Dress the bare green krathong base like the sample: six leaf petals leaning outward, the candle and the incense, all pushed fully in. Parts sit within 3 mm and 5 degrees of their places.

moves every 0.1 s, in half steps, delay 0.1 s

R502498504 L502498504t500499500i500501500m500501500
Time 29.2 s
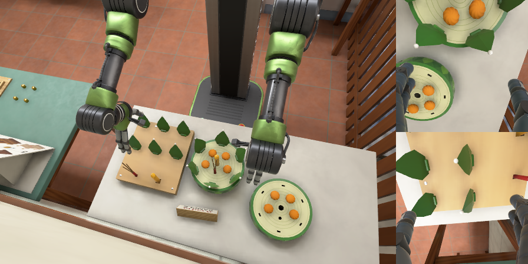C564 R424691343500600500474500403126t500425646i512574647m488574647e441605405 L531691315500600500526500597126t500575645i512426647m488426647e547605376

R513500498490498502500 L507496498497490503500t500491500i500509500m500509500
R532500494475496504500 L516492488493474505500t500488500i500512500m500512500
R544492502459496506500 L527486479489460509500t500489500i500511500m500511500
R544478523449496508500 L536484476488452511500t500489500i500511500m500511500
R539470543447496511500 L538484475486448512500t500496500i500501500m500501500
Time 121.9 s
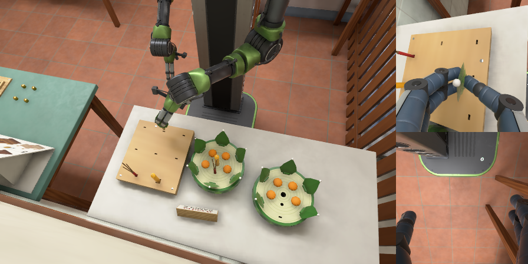C564 R447742455500600501485501401126t500425646i512574647m488574647e454637507 L448696356447581475518540590001t500509644i512492646m488491647e541661407

L548436408496430478500
L552442404496426478500
L554448401496424480500
L556452399496424483500
L559456399496424486500
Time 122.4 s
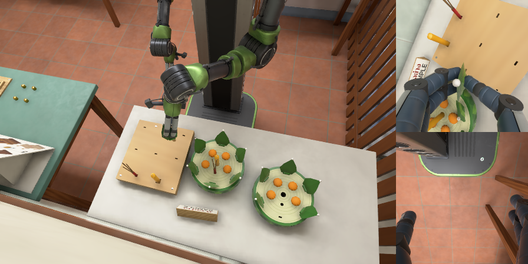C564 R447742455500600501485501401126t500425646i512574647m488574647e454637507 L458684339476586455482542589001t500509644i512492646m488491647e536659401

L561456399496424486500
L563458400497424489500t500477487m500525486
L566460400495422490500
L569464403494422492500
L573468404495424493500
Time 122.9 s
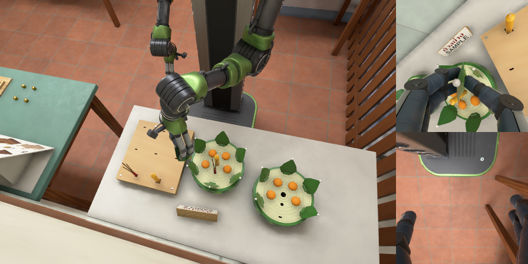C564 R447742455500600501485501401126t500425646i512574647m488574647e454637507 L474675314516586451437547562001t500509644i512492646m488491647e529655390

L576468410494424495500
L582470415494424495500
L588470423494424495500
L593470430494424495500
L596470436491424495500
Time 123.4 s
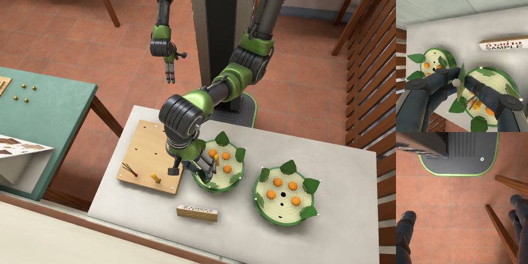C564 R447742455500600501485501401126t500425646i512574647m488574647e454637507 L492668296544583466416552517001t500509644i512492646m488491647e525650378

L597472440491424495500
L600474442491424495500
L602472444488424495500
L605472446488424495500
L605472449486424495500
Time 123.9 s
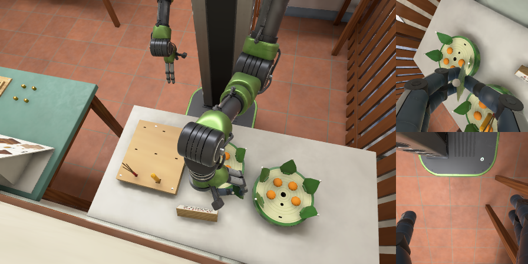C564 R447742455500600501484501401126t500425646i512574647m488574647e454637507 L513663283560579492423555466001t500509644i512492646m488491647e527644366

L608474452484426494500
L607474453483426492500
L607474453481428491500
L602474455482430490500
L589478464482440490500
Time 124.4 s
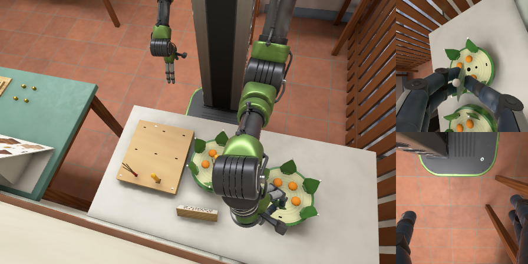C564 R447742455500600501484501401126t500425646i512574647m488574647e454637507 L536657273561577518458551425001t500509644i512492646m488491647e532636354

L569482474485454492500
L542488487490472493500
L519492493
hold
hold
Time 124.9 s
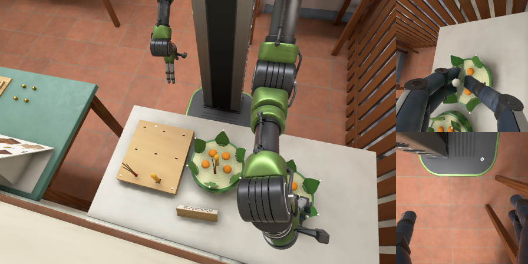C564 R447742455500600501484501401126t500425646i512574647m488574647e454637507 L548655268558576529482546413001t500509644i512492646m488491647e536631348

hold
hold
L500498503
L499498504t500478488i500520489
hold
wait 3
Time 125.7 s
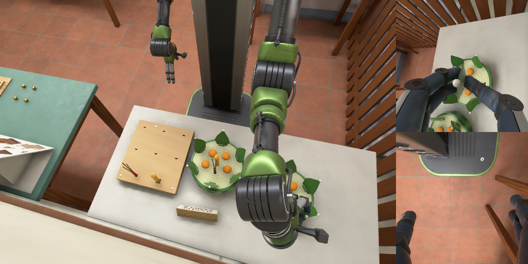C564 R447742455500600501485501401126t500425646i512574647m488574647e454637507 L547655268559576528482546413001t500509644i512492646m488491647e536631348

R501506501e496508502 L500504503e501506499
R501518501e496518502 L500516503e501518499
R501534501e497534500 L500532503e501532499
R500546503e499546499 L501546501e501544499
R499560501e498554496 L501558501e501552501
R499560501e500556494 L501560501e501554501
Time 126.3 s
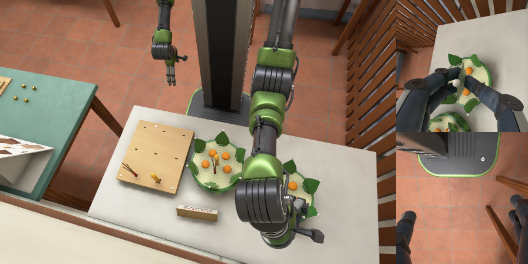C564 R447747455500600501484501401126t500425646i512574647m488574647e454641507 L547659269559576528482546413001t500509644i512492646m488491647e536636348

R500558500e500554497 L500556503e501552501
R501552501e501552499 L500550503m500526485e500550500
R501552501e500552500 L500550503e500550500
R501552501e500552500 L500550503e501550499
R500548500e500552500 L501548501e501550499
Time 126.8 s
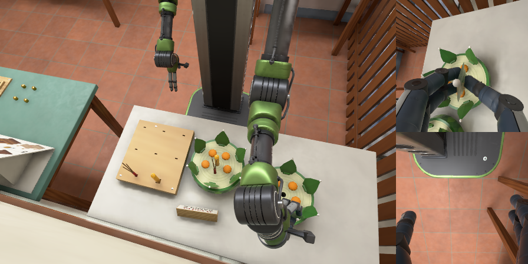C564 R447760455500600501484501401126t500425646i512574647m488574647e454653506 L547673269559576528482546413001t500509644i512492646m488491647e536647348

R500548500e500552500 L501548501e500550497
R500550500e500552500 L501550501e501550499
R500552503e500552500 L500550503e501550499
R500550503e500552500 L500550503e500550500
R501550501e500552500 L500548503e501550499
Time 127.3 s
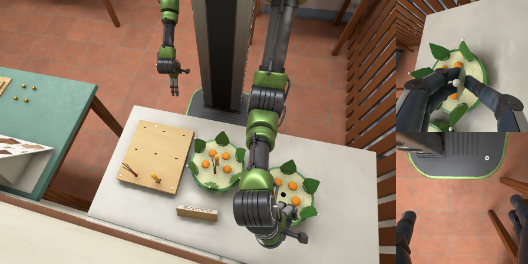C564 R447771455500600501485501401126t500425646i512574647m488574647e453664506 L547684269559576528482546413001t500509644i512492646m488491647e536658348

R500550500e500552500 L500548503e501550499
R500546500e501550501 L500544500e500548497
R500538500e500546506 L500536500e500546494
R501524501e500532506 L500522500e500532494
L500510503
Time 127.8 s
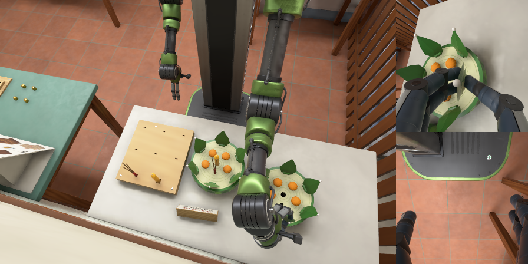C564 R447781455500600501484501401126t500425646i512574647m488574647e454675506 L547694268559576528482546413001t500509644i512492646m488491647e536669348

R500502503
hold
hold
hold
L502512504500500503500
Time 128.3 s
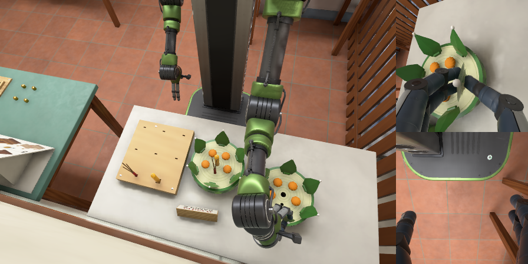C564 R447782455500600501484501401126t500425646i512574647m488574647e454677507 L547694269559576528482546413001t500509644i512492646m488491647e536671348

L502524504502500504500
L502534504
L500534503
L500528503
L500520503t500478489m500526484
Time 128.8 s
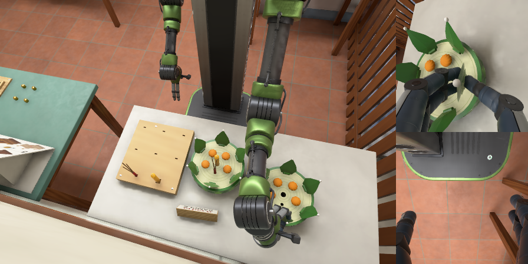C564 R447782455500600501484501401126t500425646i512574647m488574647e454677507 L547700269557576529481547414001t500509644i512492646m488491647e537672349

L499516501
L500516500
hold
hold
L500500503
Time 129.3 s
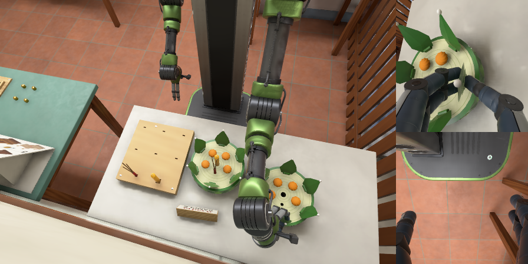C564 R447782455500600501484501401126t500425646i512574647m488574647e454677507 L547704269558576529481547414001t500510644i512492646m488492647e537673350

hold
hold
L500506503500502500500
L500516503
L500522503
L501522501
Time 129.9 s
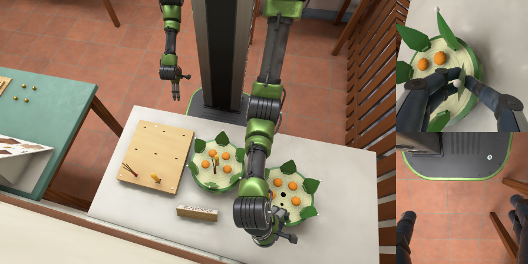C564 R447782455500600501485501401126t500425646i512574647m488574647e454677507 L547705269558577528481547414001t500510644i512492646m488492647e537674350

L501516501499502499500
L501512501t500483492i500515492m500520489
L499504501t500494498i500505498m500507497
L500502503t500501500i500499500m500499500
Lt500502500i500498500m500498500
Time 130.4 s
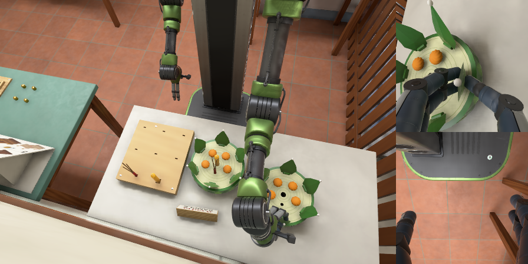C564 R447782455500600501484501401126t500425646i512574647m488574647e454677507 L547708269559576527480546414002t500510645i512491646m488491647e537675351

Lt500504500i500498500m500498500
Lt500504500i500497500m500497500
Lt500511500i500490500m500489499
Lt500508500m500490499
Lm500493500
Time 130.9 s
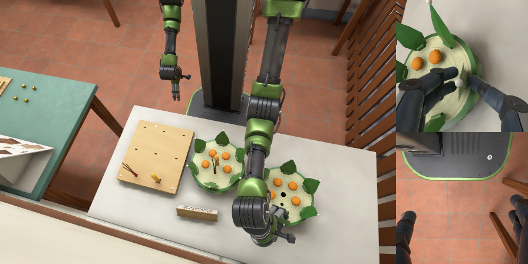C564 R447782455500600501484501401126t500425646i512574647m488574647e454677507 L547708269559576527480546414018t500518645i512484646m488484646e537675351

L497494500
L481472491
L457446485499502501500t500501501
L424426491492512500500
L398422508484524499500
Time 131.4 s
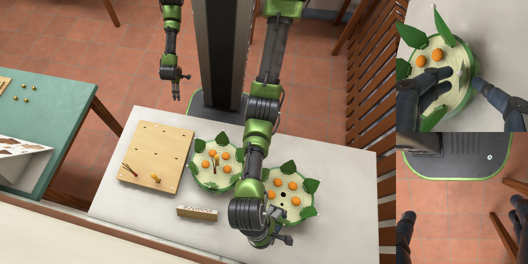C564 R447782455500600501484501401126t500425646i512574647m488574647e454677507 L543703267558577527479546414026t500522645i512479646m488479647e536673349

L377430526476536500500
L365442537472544501500t500504500i500496501m500496500
L359454545469550502500
L360464551469552502500i500496500
L363472559470554500500
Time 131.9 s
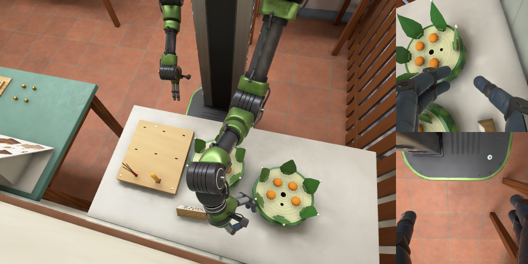C564 R447782455500600501484501401126t500425646i512574647m488574647e454677507 L519691271561579498457531415032t500525646i512477647m488476647e525677358

L365478566469554499500
L368482575467554497500
L371488580464554498500
L377494588466552496500
L382500595466552496500
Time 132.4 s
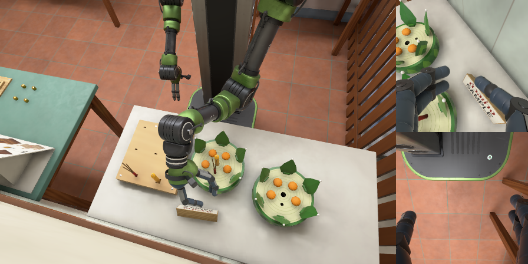C564 R447782455500600501485501401126t500425646i512574647m488574647e454677507 L486686286551571452424512437035t500526646i512475646m488475647e520687377

L386506602467552497500
L391510606467554497500
L397518609470554497500
L399524609472554499500
L402534606473552500500
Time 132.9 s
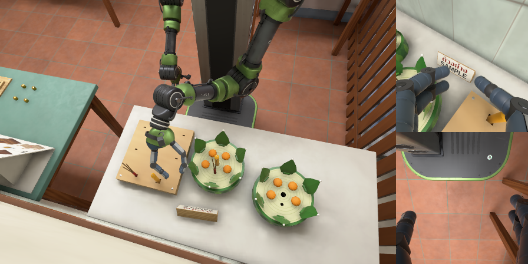C564 R447782455500600501484501401126t500425646i512574647m488574647e454677507 L461687307527555421405503469035t500526646i512475646m488475647e525696397

L409542595475550501500
L431546556480538501500
L455542514487526502500
L478530488493514502500
hold
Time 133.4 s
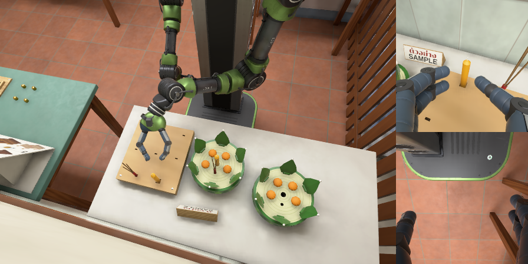C564 R447782455500600501484501401126t500425646i512574647m488574647e454677507 L444695320502541409400500498035t500527646i512475646m488475647e534700407

hold
hold
hold
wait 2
L503500497
hold
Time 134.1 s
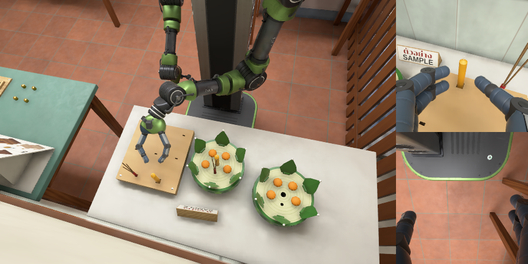C564 R447782455500600501484501401126t500425646i512574647m488574647e454677507 L444696319500541409400499500035t500527646i512475646m488475647e535700407

hold
hold
L501506484
L500514467
L499522450
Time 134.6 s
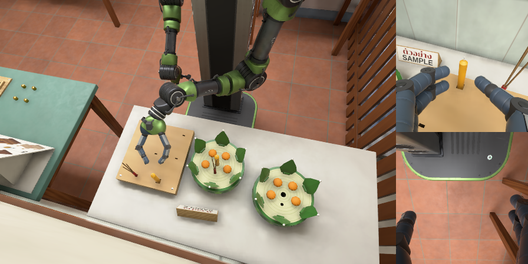C564 R447782455500600501484501401126t500425646i512574647m488574647e454677507 L444697318500541409400499500035t500527646i512475646m488475647e535700407

L499524445t500495500i500504500m500505500
L500522449i500505500
L501518460t500494500m500505500
L502510477500500500500t500494500i500505500m500506500
Lt500494500i500505500m500505500
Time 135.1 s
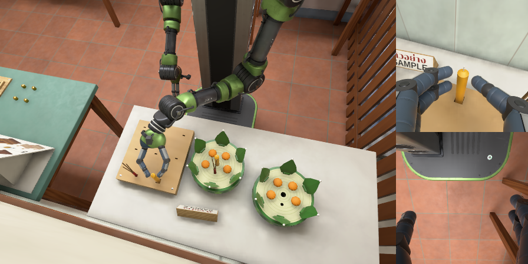C564 R447782455500600501485501401126t500425646i512574647m488574647e454677507 L443702307500541409400499500025t500521646i512479646m488480647e532699403

Lt500494500m500506500
Lt500494500i500505500m500506500
Lt500494500i500505500m500506500
Lt500499499i500505500m500501499
Lt500497499i500501500m500503499
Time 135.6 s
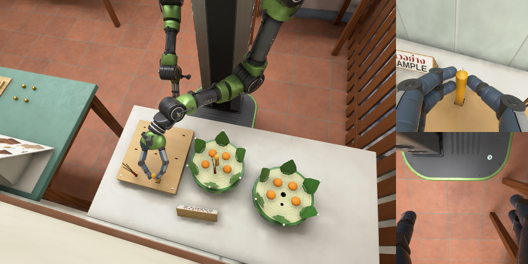C564 R447782455500600501484501401126t500425646i512574647m488574647e454677507 L443702307500541409400500500012t500514646i512485647m488485648e532699403

Lt500494498i500503499m500505498
Lt500490496i500504497m500508497
L503498500t500490496i500506497m500509497
L503494500
L501490501
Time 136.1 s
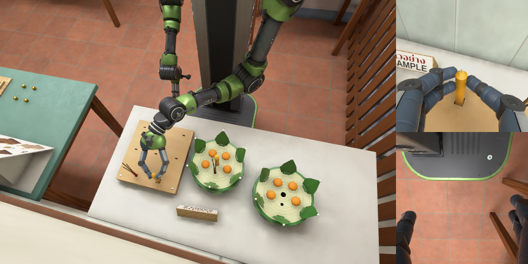C564 R447782455500600501484501401126t500425646i512574647m488574647e454677507 L444702307500541409400500500011t500513645i512485646m488486647e532699403

L500484500i500507498
L500480500
L500472500
L501466501
L501462501
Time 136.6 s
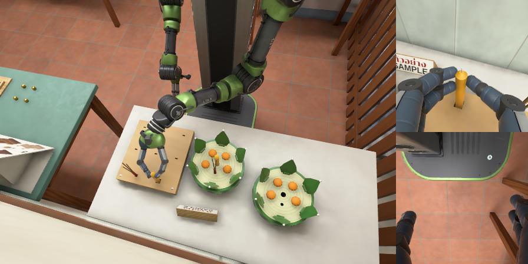C564 R447782455500600501484501401126t500425646i512574647m488574647e454677507 L443698307500541409400500500010t500513645i512485646m488486647e531699402

L501462501
L503472500
hold
hold
hold
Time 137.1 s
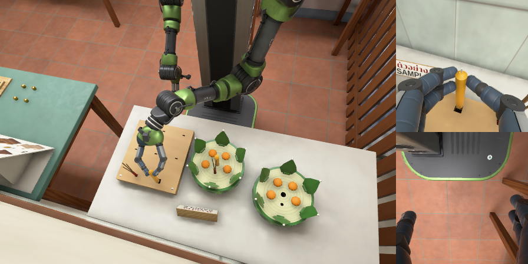C564 R447782455500600501485501401126t500425646i512574647m488574647e454677507 L444692307500541409400500500010t500513645i512485646m488486647e530698401

L515472498497496500500
L534446493496494502500
L564422485494488503500
L594420480493482507500
L615422474493476507500
L626430474490474508500
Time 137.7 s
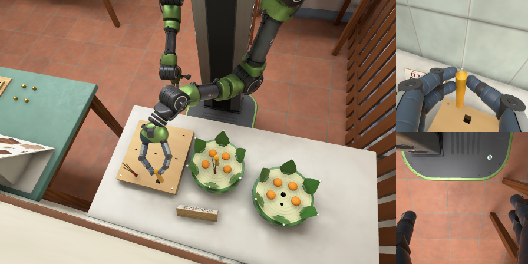C564 R447782455500600501485501401126t500425646i512574647m488574647e454677507 L452682304505538408400498494010t500513645i512485646m488486647e531699401

L632438473492472506500
L636446475493472505500
L638452476494470503500
L641462479496470502500
L642474483499468499500
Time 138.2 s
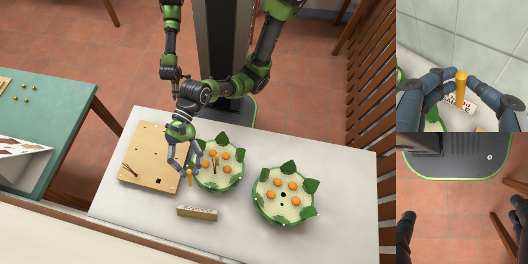C564 R447782455500600501484501401126t500425646i512574647m488574647e454677507 L481669299521534408403492475010t500513645i512486646m488486647e538700403

L645486485503468497500
L645498488507468498500
L645508488510468498500
L644520490510468498500
L642528488511468497500
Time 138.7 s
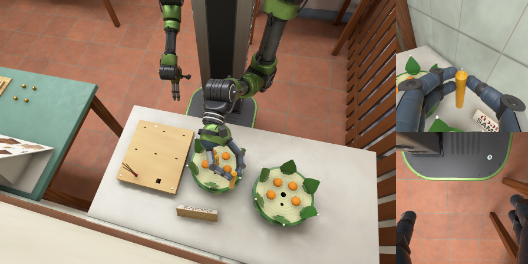C564 R447782455500600501484501401126t500425646i512574647m488574647e454677507 L512666296541536416411494454010t500513645i512486646m488486647e544701405

L639540486511468497500
L635550482513468498500
L625566478513468498500
L611576479513472498500
L576580485510480498500
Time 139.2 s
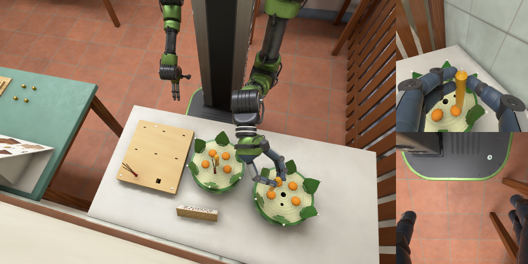C564 R447782455500600501484501401126t500425646i512574647m488574647e454677507 L540673293558541430423499436010t500513645i512486646m488486647e549702407

L542574492
L515550498
L504526501
hold
hold
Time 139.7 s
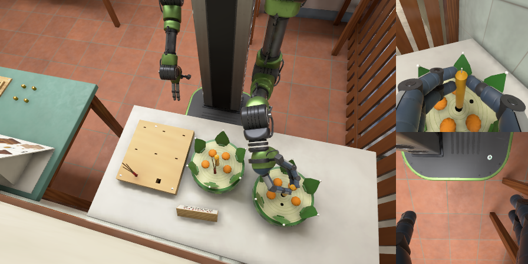C564 R447782455500600501484501401126t500425646i512574647m488574647e454677507 L553688291566544439430504428010t500513645i512486646m488486647e551702411

hold
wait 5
L501508501
L501518501
L503522503
L501520501
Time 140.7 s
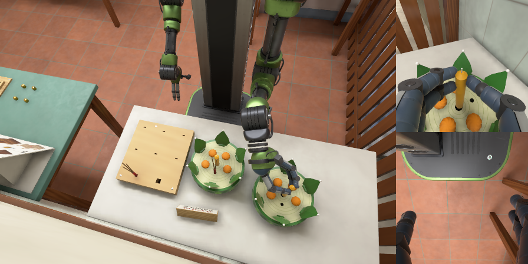C564 R447782455500600501485501401126t500425646i512574647m488574647e454677507 L553690291566544439430504428010t500513645i512486646m488486647e551702412

L500516503499500501500
L499516501
hold
hold
hold
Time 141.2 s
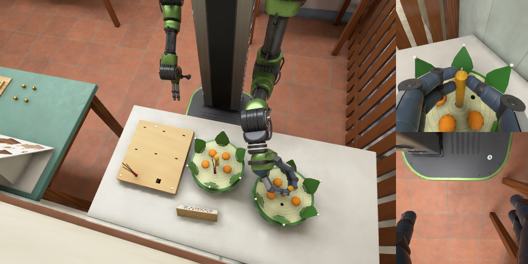C564 R447782455500600501484501401126t500425646i512574647m488574647e454677507 L553694291565544439431503428010t500513645i512486646m488486647e551702414

hold
L500510500
L500520500
L501530501
L501530501
L501522501
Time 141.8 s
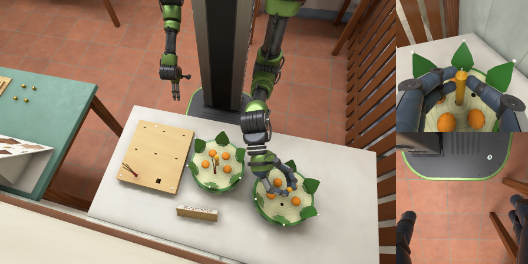C564 R447782455500600501484501401126t500425646i512574647m488574647e454677507 L553697291565544439430503428010t500513645i512486646m488486647e552702415

L500514500t500494498i500506498m500507498
Lt500498499i500502499m500502499
L500504500t500501500i500499500m500499500
Lt500502500i500498500m500498500
Lt500503500i500496500m500497500
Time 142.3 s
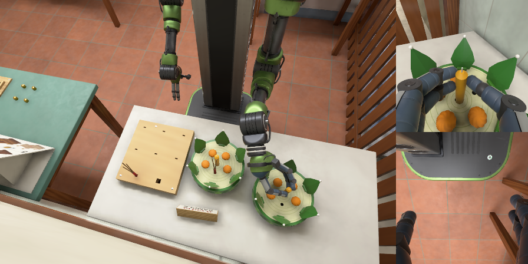C564 R447782455500600501484501401126t500425646i512574647m488574647e454677507 L553699291565544439431503428013t500514646i512485646m488485647e552702416

Lt500504500i500495500m500496500
Lt500511500i500490500m500491500
Li500493500
hold
L500498500
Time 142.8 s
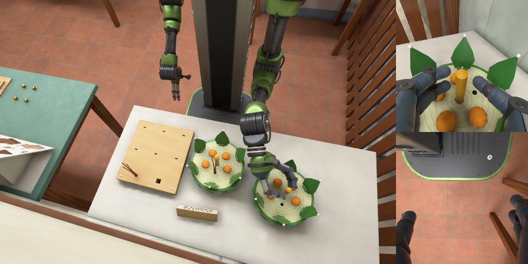C564 R447782455500600501484501401126t500425646i512574647m488574647e454677507 L553700291565544439431503428032t500525646i512476646m488476647e552702416

L497496503
L478484521
L455466541500502500500
L432440557500512497500
L418420561498526496500
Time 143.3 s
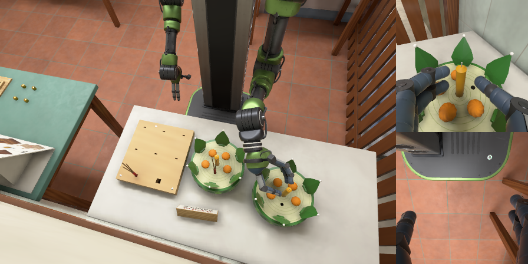C564 R447782455500600501484501401126t500425646i512574647m488574647e454677507 L548696295565544438430503429035t500526646i512475646m488475647e552702417

L404412553494538495500
L392412542491546495500t500499500m500502499
L381420536488550495500i500501500m500501499
L374428532488552495500
L369438532486552495500
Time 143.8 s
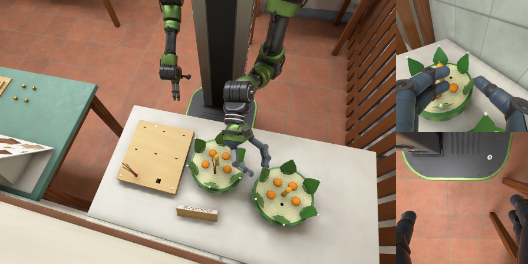C564 R447782455500600501484501401126t500425646i512574647m488574647e454677507 L526678305545538419412503452033t500526646i512475646m488476646e555702420

L364446531484554497500
L363458533483554495500
L362468534483554498500
L359486537483552498500
L359504540483552501500
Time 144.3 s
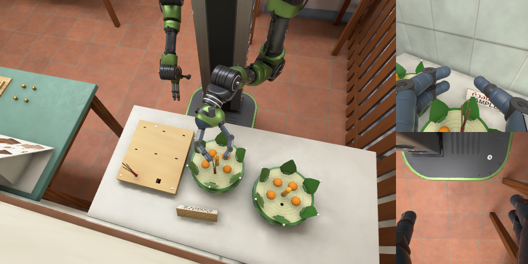C564 R447782455500600501485501401126t500425646i512574647m488574647e454677507 L496668311512527404401502488033t500525646i512476646m488476646e554702419

L359524543485550502500
L362538545486548504500
L366548547488544505500
L369556546490542505500
L371560545490540505500
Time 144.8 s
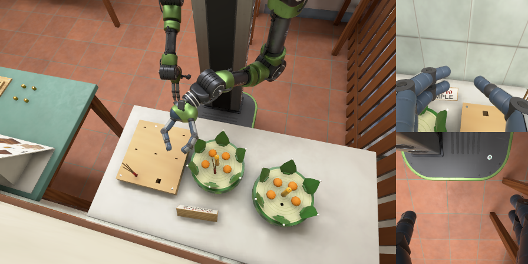C564 R447782455500600501484501401126t500425646i512574647m488574647e454677507 L465674321479517404402502522033t500525646i512476646m488476646e555702418

L369564541493538505500
L370564534493534505500
L374562521496530504500
L395548497497522503500
L425532476
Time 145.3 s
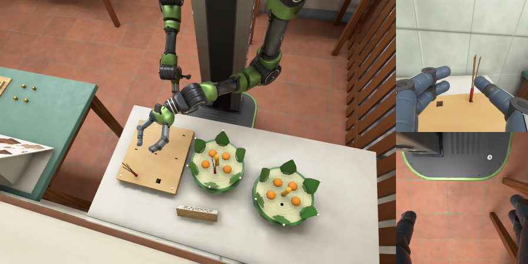C564 R447782455500600501485501401126t500425646i512574647m488574647e454677507 L437687328455511411411501545033t500525646i512476646m488476646e550702414

L459516471
hold
hold
hold
hold
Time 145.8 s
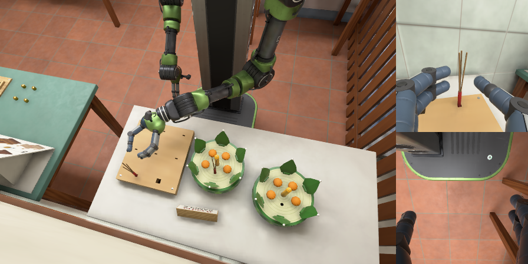C564 R447782455500600501485501401126t500425646i512574647m488574647e454677507 L430690324452510413412500548033t500525646i512476646m488476646e543701410

L492502485502502504500
L484502467503502506500
L475504450503502506500
L473506443t500495500i500504500m500503500
L475506450i500505500m500504500
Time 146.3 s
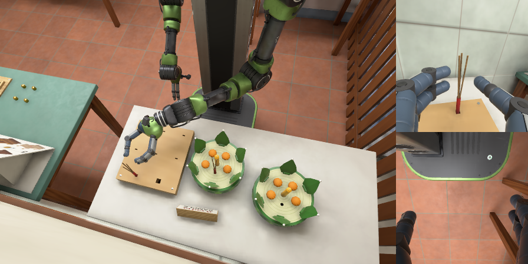C564 R447782455500600501484501401126t500425646i512574647m488574647e454677507 L427690318451510413413497549032t500525646i512476646m488476646e540701407

L480504460t500495500m500504500
L488502478t500495500i500505500m500504500
Lt500495500i500505500m500504500
Lt500495500i500505500m500504500
Lt500495500i500505500m500504500
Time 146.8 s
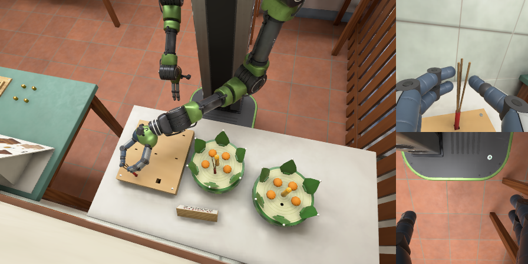C564 R447782455500600501485501401126t500425646i512574647m488574647e454677507 L423691312451510414413497549018t500517646i512483646m488482646e534699402

Lt500495500i500505500m500504500
Lt500495500i500505500m500504500
Lt500500499i500500499m500504501
Lt500501499i500500499m500504500
Lt500498499i500502499m500500499
